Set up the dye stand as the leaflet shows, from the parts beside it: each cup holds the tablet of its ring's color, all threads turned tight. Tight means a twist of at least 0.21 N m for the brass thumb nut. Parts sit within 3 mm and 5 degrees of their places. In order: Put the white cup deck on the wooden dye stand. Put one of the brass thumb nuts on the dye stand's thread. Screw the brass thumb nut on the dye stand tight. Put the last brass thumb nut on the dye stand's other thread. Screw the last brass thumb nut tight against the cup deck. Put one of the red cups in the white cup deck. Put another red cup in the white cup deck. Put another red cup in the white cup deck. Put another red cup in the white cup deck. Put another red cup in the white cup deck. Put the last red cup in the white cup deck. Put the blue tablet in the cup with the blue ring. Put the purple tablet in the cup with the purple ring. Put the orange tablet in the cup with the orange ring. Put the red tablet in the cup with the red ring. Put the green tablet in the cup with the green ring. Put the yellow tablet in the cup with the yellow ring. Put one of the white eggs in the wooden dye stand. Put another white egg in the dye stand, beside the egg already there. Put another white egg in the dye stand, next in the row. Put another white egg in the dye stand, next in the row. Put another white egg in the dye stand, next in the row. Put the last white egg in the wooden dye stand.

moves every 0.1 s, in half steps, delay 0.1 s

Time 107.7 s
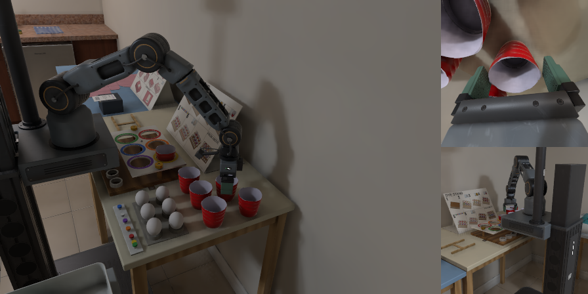C529 R514657472500600500501500600083e452549479

hold
hold
hold
R500500500500500500495
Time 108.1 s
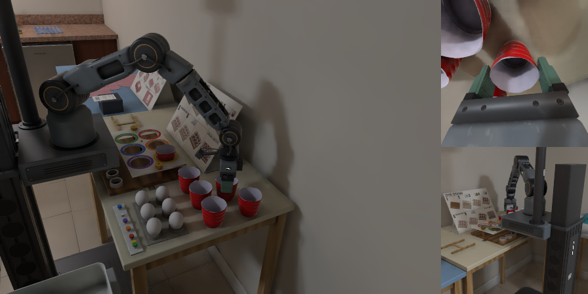C529 R514657472500600500501500600074e452549479

hold
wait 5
R496476509
R490450521500502500500
R475440544500506500500
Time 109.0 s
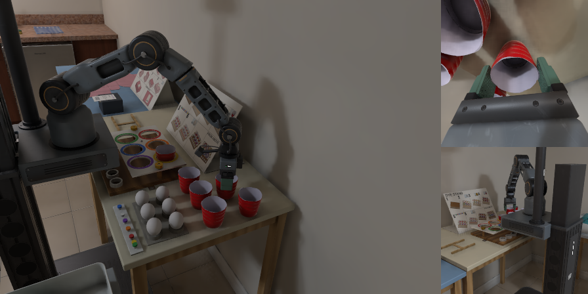C529 R514651475501600500501500600073e450545480

R461442566500508500500
R452446580500506500500
R442452584500506502500
R436458583500508502500
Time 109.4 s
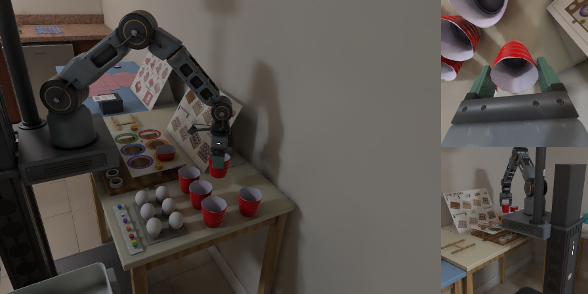C529 R503639491501600499507501600073e440532488

R433462580500508502500
R428468577500508502500
R424470575500508500500
R417474573500508500500
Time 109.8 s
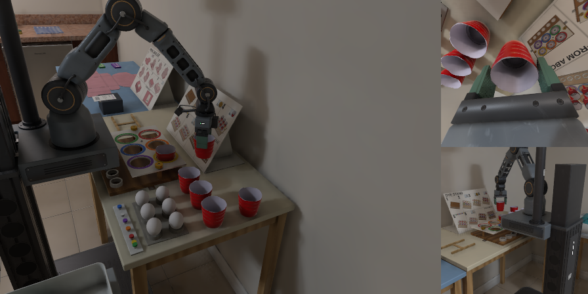C529 R488632508501600499513501599073e429522495

R414478567500508502500
R411482562502508502500
R406488557502508502500
R401494554500508502500
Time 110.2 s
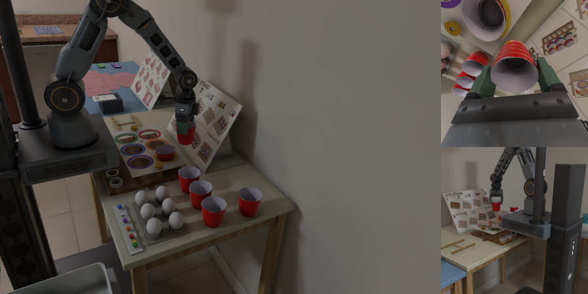C529 R469628522501600500519500598073e416515499

R400502550500506500500
R402520541500506500500
R409534534500508502500
R439544523500506502500
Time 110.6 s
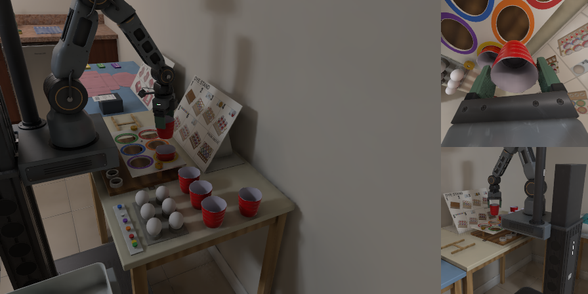C529 R448631532501600499524501597073e407513503

R468544511500504502500
R486530503
hold
hold
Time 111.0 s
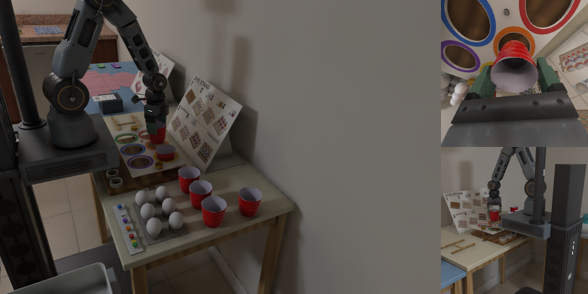C529 R444638533500600499526501597073e409515507

hold
R500524500
R500546500
R502554500
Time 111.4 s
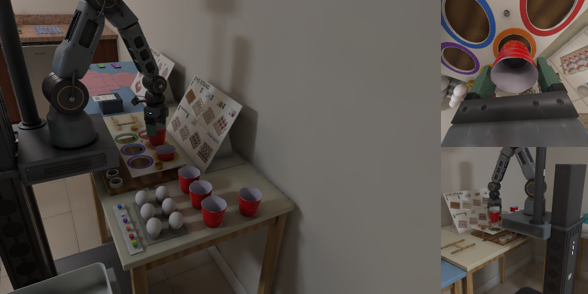C529 R443643533500600499526501597073e413517510

R500552500
R500540500
R500526500502500500518
R500512498
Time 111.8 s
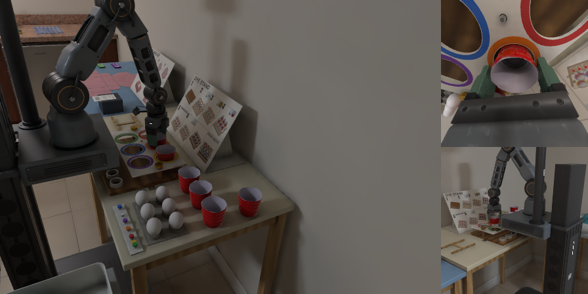C529 R444652534500600500526500597073e420523515

hold
R500500500
hold
hold
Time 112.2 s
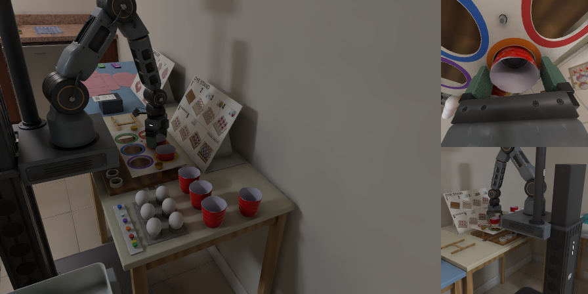C529 R444652533500600500526500597091e420523515

hold
hold
R500478500
R502456500500500500503
R514458489
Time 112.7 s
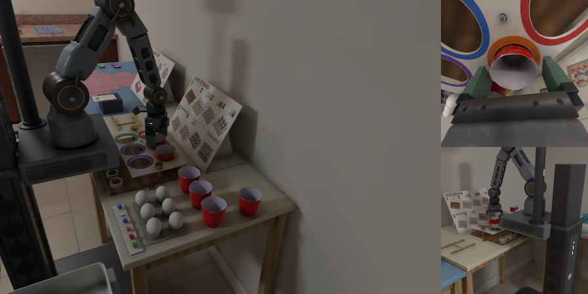C529 R444647533500600500526500597091e417520512

R531472473
R556482453
R573488438
R583492429
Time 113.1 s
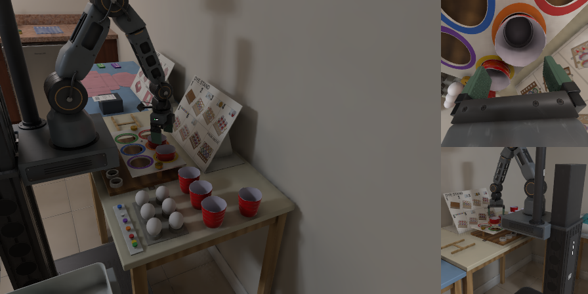C529 R455643524500600501526499597094e419518504

R585494429
R585496429
R583498427
R585498427
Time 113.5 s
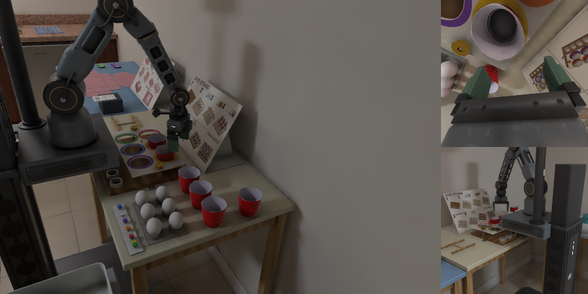C529 R473641508500600501526499597094e427521496

R587500426
R587502426
R585502429
R585502429
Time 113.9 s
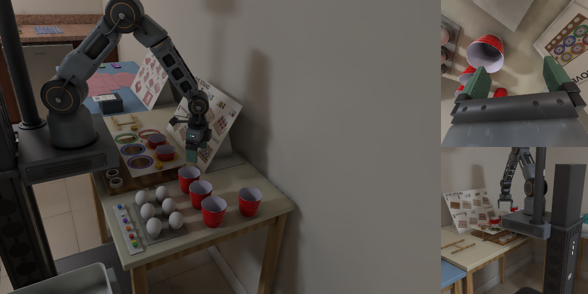C529 R491641491500600500526500597094e436527488

R587502426
R587504426
R585506429
R585506429498500498500
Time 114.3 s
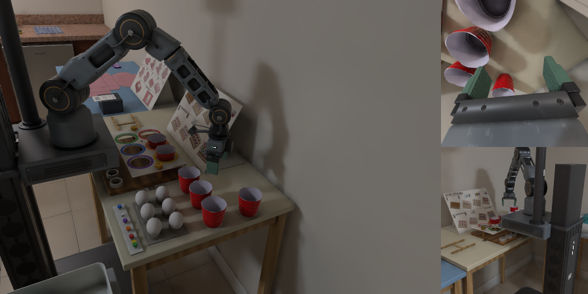C529 R510642475500600500526500597094e445537480

R585508429
R583510429
R580514432
R565518447
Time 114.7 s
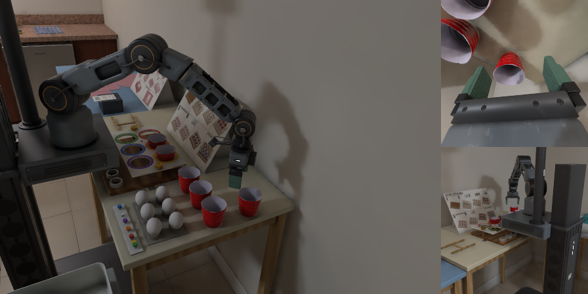C529 R527644459500600500526501597094e454554473

R545520464
R523512483
hold
hold
